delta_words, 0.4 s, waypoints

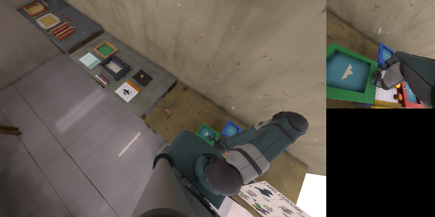R 456 954 92, 0 100 0, 85 0 53, 11, tips 17 29 124, 16 65 125, 7 45 62. Base. Camera 1912, 0 93 36, 100 0 0

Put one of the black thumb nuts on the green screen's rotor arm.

R right 1 down 9 tipaway 0 close 11t502514496i502486496m500500500
